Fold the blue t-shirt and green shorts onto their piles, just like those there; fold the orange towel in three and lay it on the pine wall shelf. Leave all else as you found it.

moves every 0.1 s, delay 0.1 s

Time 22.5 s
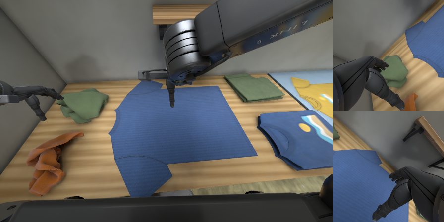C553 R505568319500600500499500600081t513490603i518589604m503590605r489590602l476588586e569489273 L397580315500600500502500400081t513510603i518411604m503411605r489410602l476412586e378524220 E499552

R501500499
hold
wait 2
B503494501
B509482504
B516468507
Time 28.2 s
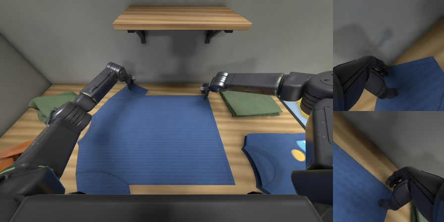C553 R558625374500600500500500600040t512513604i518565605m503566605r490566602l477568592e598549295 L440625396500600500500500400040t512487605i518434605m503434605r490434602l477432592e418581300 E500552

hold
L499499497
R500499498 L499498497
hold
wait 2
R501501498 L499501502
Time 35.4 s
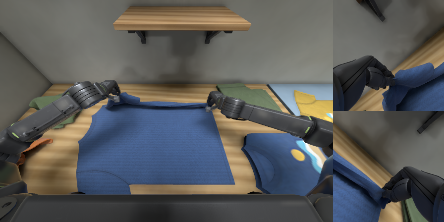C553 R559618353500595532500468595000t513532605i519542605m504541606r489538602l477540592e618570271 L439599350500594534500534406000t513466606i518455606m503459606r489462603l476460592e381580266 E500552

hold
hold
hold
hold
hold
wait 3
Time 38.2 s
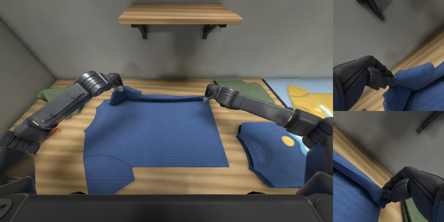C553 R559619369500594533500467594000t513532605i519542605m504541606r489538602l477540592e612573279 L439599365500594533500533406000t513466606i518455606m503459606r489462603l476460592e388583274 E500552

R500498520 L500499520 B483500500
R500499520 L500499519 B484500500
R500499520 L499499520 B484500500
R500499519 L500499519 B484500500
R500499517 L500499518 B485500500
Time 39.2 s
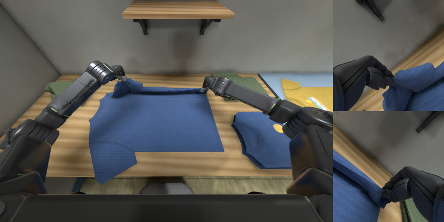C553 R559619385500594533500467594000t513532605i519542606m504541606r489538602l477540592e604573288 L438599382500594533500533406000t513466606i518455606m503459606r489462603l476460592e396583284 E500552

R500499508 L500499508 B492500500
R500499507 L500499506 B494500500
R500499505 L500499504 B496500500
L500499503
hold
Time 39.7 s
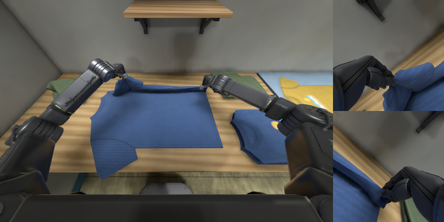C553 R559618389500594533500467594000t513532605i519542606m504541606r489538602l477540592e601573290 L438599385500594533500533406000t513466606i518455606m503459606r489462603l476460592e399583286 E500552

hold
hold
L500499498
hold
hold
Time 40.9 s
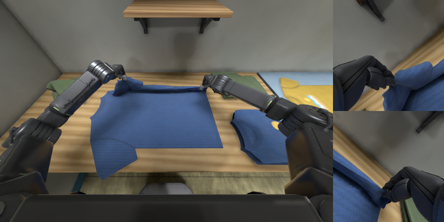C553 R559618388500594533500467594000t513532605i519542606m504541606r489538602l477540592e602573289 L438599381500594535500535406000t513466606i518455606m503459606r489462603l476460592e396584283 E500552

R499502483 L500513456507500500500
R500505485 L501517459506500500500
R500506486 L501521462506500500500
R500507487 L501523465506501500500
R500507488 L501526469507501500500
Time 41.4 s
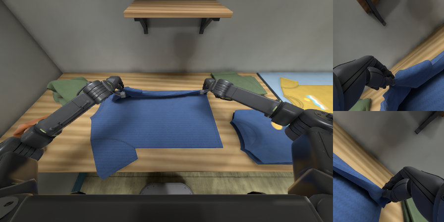C553 R559619381500594533500467594000t513532605i519542606m504541606r489538602l477540592e606574286 L438604365499590544501544410000t513466606i518455606m503459606r489462603l476460592e388588269 E500552

R500508490501500500500 L500528473507500500500e492508474
R500510491 L500530477507500500500
R500511493 L500532482506500500500
R500511495 L501533486506500500500
R500511496 L500533490506500500500
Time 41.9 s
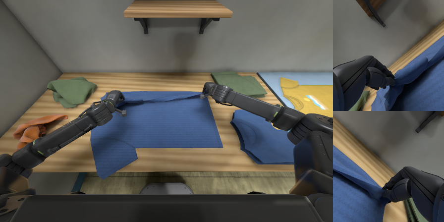C553 R559623378500594534500466594000t513532605i519542606m504541606r489538602l477540592e607576284 L438616355500585553500553415000t513466606i518455606m503459606r489462603l476460592e384592258 E500552

L500524494
R501504498
L500503498501500500500
hold
R500499499
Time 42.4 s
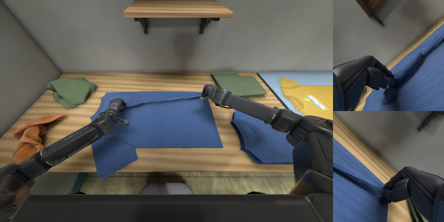C553 R559626377500594534500466594000t513532605i519542606m504541606r489538602l477540592e607577283 L438625352500582557500557418000t513466606i518454606m503459606r489462603l476460592e386596254 E500552

hold
hold
R500500500497500500500t506537477i496477488m501489493r500502501l499501500 L500500500496500500500t505460475i497524488m502511493r500498500l500498500
R500501500494500500500t502519490i498493496m500501497r499511501l499506501 L500501501491500500500t502480489i498509495m501499497r500493500l498491501
R500501501491500500500t500495499i499511500m500510499r499518501l499519501 L500501501486500500500t500507499i499492499m500486500r499481500l499481501
R500500501489500500500t500486500i500518500m500516500r500517500l500520500 L500501502482500500500t500517499i500485499m500483500r500481500l500481500
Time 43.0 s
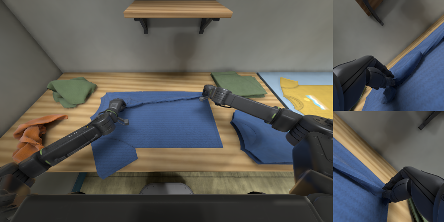C553 R559627377500595531500469595000t512532605i518542605m503542606r489541603l476542592e607577284 L438625352500584554501554416000t513466605i518454607m502458606r489460602l476458592e385596255 E500552

R500501501487500500500t501483501i500519499m501516500r501510499l501515499 L500502502480500500500t500520500i500484499m501484500l501488499
R500501501486500500500m500512500r501508499 L500502502479500500500t499514500i500490500r501493500l501494499
R500501501486500500500t500495500i500505500m500505500l501503499 L500502501479500500500t500505500i500497500m501496500l501497499
R499501501487499500500t500500499i500499500 L501501501480500500500i500501500
R500501500488500500500t500501500i500498500 L501501501481500500500t500499500
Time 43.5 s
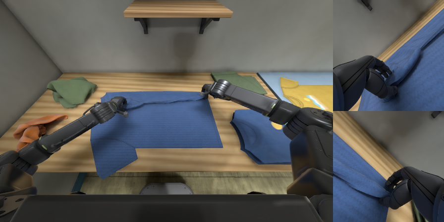C553 R559628377500599514500486599032t513517605i518562605m503561605r490560602l476562592e604573288 L438627353500596529501529404032t513483604i517438605m504439605r490440603l476439592e386591262 E500552

R500501499490500500500i500499500 L501501500484501499500e505492518
R500500495493500500500 L500501495488500500500
R500500490 L499500490493500500500
R500499486 L499500485495500500500
R501499483 L499499482497500500500
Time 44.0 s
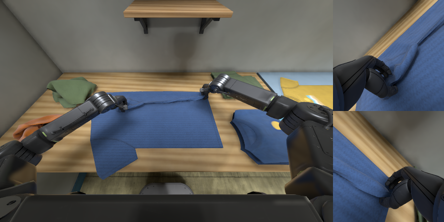C553 R559628376500600500499500600031t513518605i518561605m503561605r490561602l477563591e602571290 L438628351500600508501508400031t513482604i517439605m504439605r490440603l477438591e387589268 E500552

R501500481 L500500481496500500500
R500500480 L500500479496500500500
R500500478 L499500478496500500500
R500500477 L499500476496500500500
R500500475 L499500474
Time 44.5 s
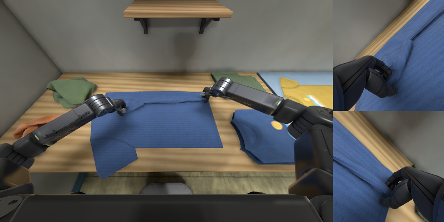C553 R559628368500600500499500600031t513518605i518561605m503561605r490561602l477563591e606571286 L438628343500600502501502400031t513482604i517439605m504439605r490440603l477438591e384587265 E500552

R500499475 L499500472
R500499476 L499500472
R500499477 L499499473
R500496480 L499498477
R500493482 L499496481
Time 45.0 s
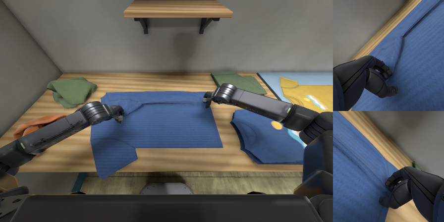C553 R559628359500600501499499600031t513518605i518561605m503561605r490561602l477563591e611571281 L438628332500600500501500400031t513482604i517439605m504439605r490440603l477438591e380584259 E500552

R500488484 L500492484
R500485485 L500487486
R500481487 L500482488
R500480488 L500479489
R500478490 L500477491
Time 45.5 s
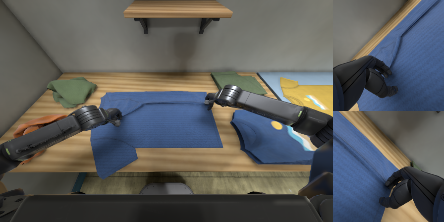C553 R559624352500600501499499600031t513518605i518561605m503561605r490561602l477563591e614569277 L437625326500600500501500400031t513482604i517439605m504439605r490440603l477438591e377580255 E500552

R500478492 L500476493
R500478494 L500476495
R500480495 L500478497
R500486497 L500485498
hold
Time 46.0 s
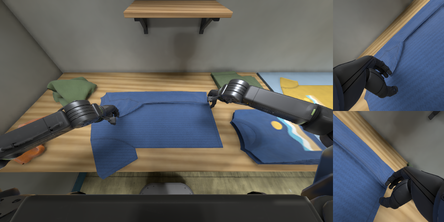C553 R559615349500600500499500600031t513518605i518561605m503561605r490561602l477563591e616565275 L437615323500600500501500400031t513482604i517439605m504439605r490440603l477438591e376575255 E500552

hold
hold
hold
hold
B499500500
B492500500
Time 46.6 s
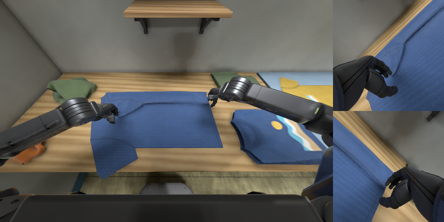C553 R559613349500600500499500600031t513518605i518561605m503561605r490561602l477563591e616565275 L437613323500600500501500400031t513482604i517439605m504439605r490440603l477438591e376575255 E500552

B478500500
B462500500
B450500500
B444500500
B442501500
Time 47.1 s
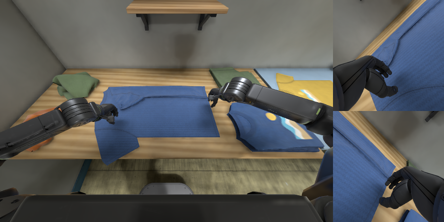C553 R559613348500600500499500600031t513518605i518561605m503561605r490561602l477563591e617564277 L437613322500600500501500400031t513482604i517439605m504439605r490440603l477438591e375574257 E500552

B446501500
B454500499
B467500499
B483500500
hold
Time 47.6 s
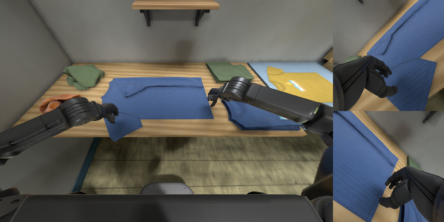C553 R559613350500600501499499600031t513518605i518561605m503561605r490561602l477563591e616565278 L437613324500600500501500400031t513482604i517439605m504439605r490440603l477438591e376575258 E500552

hold
hold
hold
hold
hold
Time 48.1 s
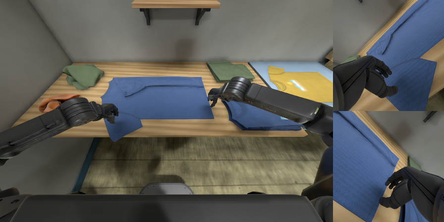C553 R559613349500600500499500600031t513518605i518561605m503561605r490561602l477563591e616565275 L437613323500600500501500400031t513482604i517439605m504439605r490440603l477438591e376575255 E500552

hold
hold
hold
hold
R500500498i500501500m500501500r500501500l500501500 L500500498t500501500i500499500r500499500l500499500
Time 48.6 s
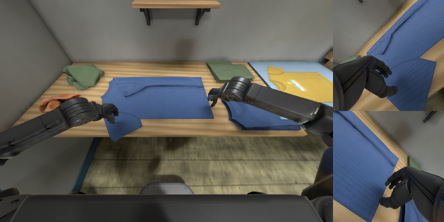C553 R559613349500600500499500600031t513518605i518561605m503561605r490561602l477563591e616565275 L437613323500600500501500400031t513482604i517439605m504439605r490440603l477438591e376575255 E500552

R500503496t500497500i500503500m500503500r500503500l500503500 L502504497t500503500i500497500m500498500r500496500l500497500
R500508493 L504508496
R501512491t500498500 L505512494
R501515490 L505515494
R501517489 L505518493
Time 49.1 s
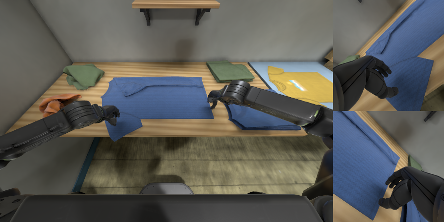C553 R559616347500600500499500600036t513515605i518564605m503563605r490564602l477566591e617565274 L438616322500600500501500400036t513485604i518436605m504437606r490436603l477435591e376576255 E500552

R500519490 L505520494
R500520492 L504520495
R501521494 L503521496
R501520495 L501520497
R500519496 L500519498
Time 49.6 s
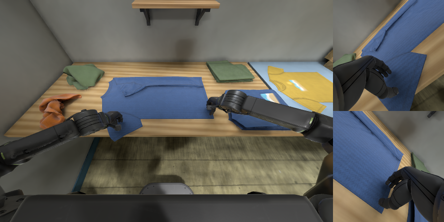C553 R559624344500600500499500600036t513515605i518564605m503564605r490564602l477566591e617568273 L440624320500600500500500400036t513485604i518436605m504437606r490436603l477435591e377580254 E500552

R500517497 L500517498
R500515498 L500515498
R500510499 L500510498
hold
hold
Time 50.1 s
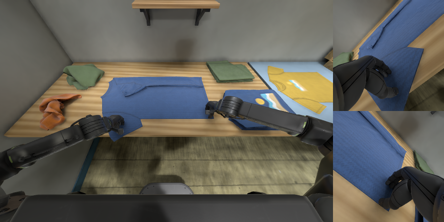C553 R559631343500600501499499600036t513515605i518564605m503563605r490564602l477566591e617571273 L440631320500600500501500400036t513485604i518436605m504437605r490436603l477435591e378582253 E500552

Lm499499500
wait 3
R500502500t500505500i500495500m500496500r500495500l500494500 L500502501t500495500i500505500m500504500r500506500l500506500
R500502501 L500502502
R500502502t500505500m500496500l500494500 L500502503m500504500r500506500l500506500
R500502503t500505500i500495500m500496500r500496500l500495500 L500502503t500496500i500505500m500504500r500506500l500505500
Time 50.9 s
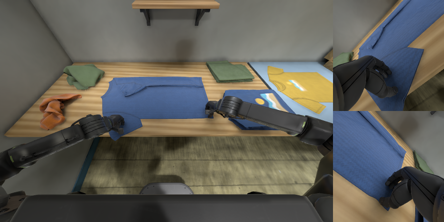C553 R559631344500600501499499600030t512518605i518561605m503560605r490560602l477560591e617571273 L440631321500600500501500400030t512482604i517439605m503439605r490441603l477440591e378582254 E500552

R500502503i500495500m500496500r500496500l500495500 L500502503t500496500i500505500m500504500r500506500l500505500
R500502503t500505500i500495500m500496500r500496500l500495500 L500502503i500505500m500504500r500506500l500505500
R500502503t500505500i500495500m500496500r500496500l500495500 L500502503t501495500i500505500m500504500r500506499l500505500
R500503503t500505500i500495500m500496500r500496500l500495500 L500502503t501495500i500505500m500504500r500506499l500505500
R500503503t500505500i500495500m500496501r500496500l501495500 L500502503t501495500i500505500m500504500r500506500l500505500
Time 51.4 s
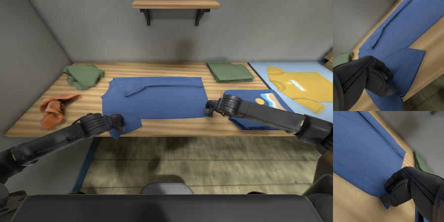C553 R559630346500600501499499600018t512524605i517555605m503555605r490554602l476553592e616571274 L440630322500600500500500400022t512479605i517445605m503445605r490450602l476447591e378583254 E500552

R500503502t500506500i500495500m500496501r500496500l501495500 L500503503t500495500i500506500m500504501l500505500
R500503502t500506500i500495500m500495500r500496500l500495500 L500503503t500494500i500506500m500504501r500505500l501505500
R500503503t500506500i500495500m500495500r500496500l500495500 L500503503t500494500i500506500m500505500r500505500l501505500
R500503503t500507499i500495500m500495500r500495500l500495500 L500503503t500494500i500507500m500506500r500505500l500505500
R500503503t500507499i500494500m500495500r500495500l500495500 L500503503t500493500i500507500m500506500r500505500l500505500
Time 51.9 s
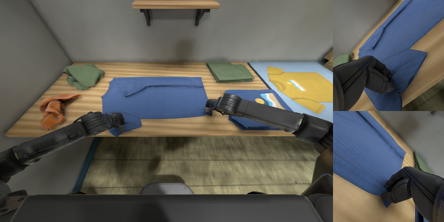C553 R559630347500600501499499600006t512530605i517548606m503548605r490548602l477545592e616571275 L440630324500600500501500400008t512473605i517452606m503452605r490457602l477455592e379584255 E500552

Rt500508500i500494500m500495500r500495500l500495500 Lt500493500i501508499m500505500l500504500
Rt500504500i500494499m500494500r500495500 Lt501492500i501507498m500506500
Rt501503499i500493498m500494500r500495500 Lt501497499m500506500
Rt501505498i500496499m501497499r500495500 Lt501487496i499505498m501504498
Rt503527491i499489496m501495497 Lt503468487i497515493m501508495
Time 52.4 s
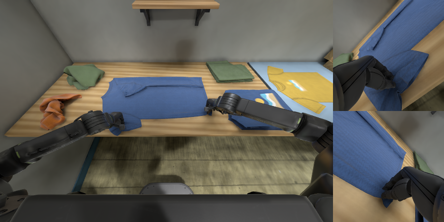C553 R559630348500600501499499600000t512530606i518543606m503542606r489540602l476540592e615571276 L440630325500600500500500400000t512471606i519458605m503458606r490461602l477460592e379584256 E500552

Rt505543480i498482491m501492494 Lt506454475i496521488m501511493
Rt508551468i497475486m501488492 Lt508451469i496525485m501514492
hold
Rm502488493
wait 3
R501498501499500500500 L500489501
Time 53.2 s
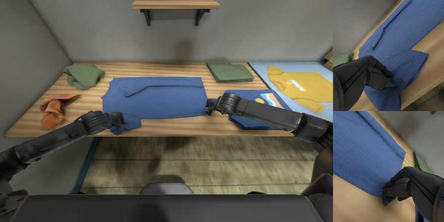C553 R559630348500600501499499600000t512534606i518544606m503543605r489538602l477540592e615571276 L440630325500600500500500400000t512467606i518456606m504457606r490461602l477460592e379584256 E500552

R501492502498500500500 L500476504
R501487504497500500500 L500464508e497486510
R500483505 L500459511e498482515
R500482506498500500500 L500458515t507455470e499478520
R500482508498500500500 L500460521e501478523
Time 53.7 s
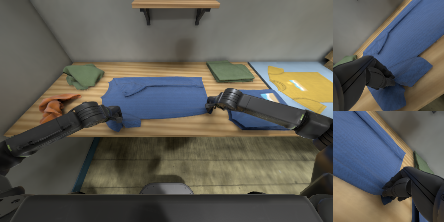C553 R559626349500600498499502600000t512535606i518545606m503543605r489538602l477540592e615570275 L440619327500600500501500400000t513466606i518456606m504457606r490461602l477460592e379580258 E500552

R500484511497500500500 L500463527e503478525
R500484513497500500500 L500466531e506480526
R500486515 L500469534e508480527
R500487516498500500500 L500471537e510479528
R501489517498500500500 L500475540e512478529
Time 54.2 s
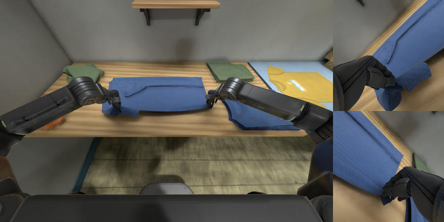C553 R559620354500600494499506600000t512535606i518545606m503543605r489538602l477540592e613567279 L440605339500600500501500400000t513466606i518456606m504457606r490461602l477460592e380572268 E500552

R500490518498500500500 L500478543e513479528
R501491519498500500500 L499483545e515480528
R500493520498500500500 L500487546e517479528
R501495520498500500500 L499492546e518483526
R500496520498500500500 L499497547e521489526
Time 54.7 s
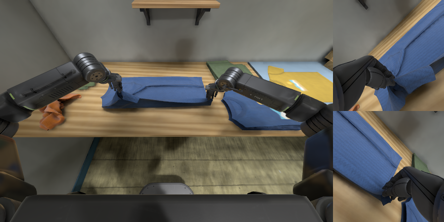C553 R559616362500600490499510600000t512535606i518545606m503543605r489538602l477540592e609566284 L440597358500600499500499400000t513466606i518456606m504457606r490461602l477460592e386562280 E500552

R500499519498500500500 L500502546
R500500519498500500500 L500507545
R500503518498500500500 L500512543
R500504517498500500500 L500516541
R500506516498500500500 L500520538
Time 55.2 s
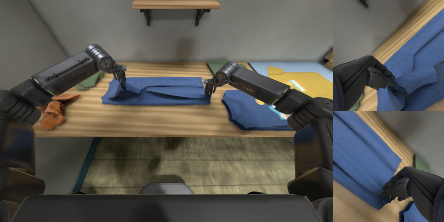C553 R559617370500599486499514599000t512535606i518545606m503543605r489538602l477540592e604566290 L440599377500600499500499400000t513466606i518456606m504457606r490461602l477460592e395561291 E500552

R500507515498500500500 L500525535
R501509513498500499500 L500529531
R500511511498500499500 L500532527
R500512509498500500500 L500535521
R500513507498500500500 L500538517
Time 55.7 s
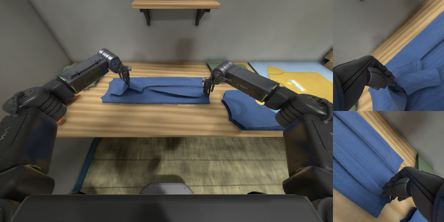C553 R559621376500599483499517599000t512535606i518545606m503543605r489538602l477540592e598567294 L440610392500600499500499400000t513466606i518456606m504457606r490461602l477460592e407565299 E500552

R500514505498500500500 L500540511
R500514503498500500500 L500540507
R500510501498500500500 L500529503
L500515500
hold
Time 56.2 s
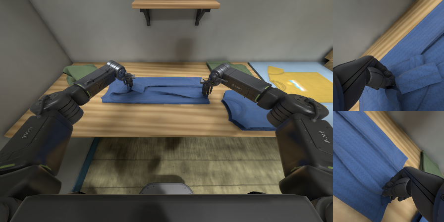C553 R559627378500598479499521598000t512535606i518545606m503543605r489538602l477540592e594569296 L440625396500600500501500400000t513466606i518456606m504457606r490461602l477460592e415572301 E500552

hold
hold
hold
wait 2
R500500498503500500500t507543473i497476487m502490494r500502500l500502500 L499500498503500500500t506458473i496525486m500512492r500499500l499499500
R500500498506500500500t504525487i499492496m501500497r499510501l498508501 L499500497505500500500t503476488i498511495m499501497r499492501l498492501
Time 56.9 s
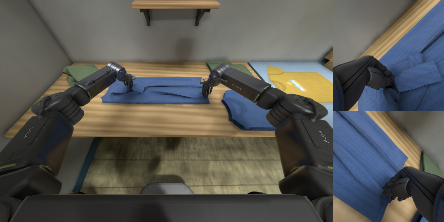C553 R559627378500598479499521598000t512535606i518545606m502543605r489538602l477540592e593570297 L440625396500600500501500400000t513466606i519456606m504457606r490461602l477460592e416572301 E500552

R500500498509500500500t501498498i499507499m501512500r499518501l498517501 L498500497507500500500t500503498i499492500m499488500r499484501l499483501
R500500497511500500500t500481500i499511499m501514500r500517500l500521500 L498499496508500500500t500516499i499485499m499486499r499478501l500482500
R499500497512500500500t500478499i499514498m501515500l502515499 L498499496509500500500t500520499i500484498m500485499r501486499
R500501496512500500500t500481499i500512499r501508499l502507499 L498499496510500500500i500488499r501492499l501493499
R500501497512500500500t500494499i500506500m501504500l501503500 L498499496510500500500t500506500i500496500m500496500l501496500
